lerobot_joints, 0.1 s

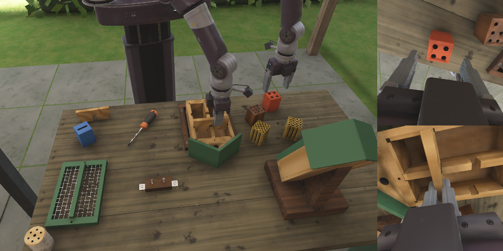R joints -34 90 -16 68 -1 38 136, 490 103 87, 1 0 -100, -98 20 -1, 12. L joints 28 51 29 83 0 17 -31, 412 379 113, -1 0 -100, -5 -100 0, 78. Torso joints 871. Base. Camera 1106 -220 763, -66 23 -71, 33 95 0
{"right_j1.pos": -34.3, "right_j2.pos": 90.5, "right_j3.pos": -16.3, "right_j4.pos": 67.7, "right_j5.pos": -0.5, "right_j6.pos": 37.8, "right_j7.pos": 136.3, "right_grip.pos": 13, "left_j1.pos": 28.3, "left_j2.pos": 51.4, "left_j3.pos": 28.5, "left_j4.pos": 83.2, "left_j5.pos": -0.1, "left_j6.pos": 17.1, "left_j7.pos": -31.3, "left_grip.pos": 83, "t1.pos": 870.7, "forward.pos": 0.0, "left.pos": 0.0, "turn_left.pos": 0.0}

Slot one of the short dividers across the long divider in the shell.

{"right_j1.pos": -34.3, "right_j2.pos": 90.8, "right_j3.pos": -16.3, "right_j4.pos": 67.4, "right_j5.pos": -0.5, "right_j6.pos": 37.8, "right_j7.pos": 136.3, "right_grip.pos": 7, "left_j1.pos": 28.3, "left_j2.pos": 51.4, "left_j3.pos": 28.5, "left_j4.pos": 83.2, "left_j5.pos": -0.1, "left_j6.pos": 17.1, "left_j7.pos": -31.2, "left_grip.pos": 83, "t1.pos": 870.7, "forward.pos": 0.0, "left.pos": 0.0, "turn_left.pos": 0.0}
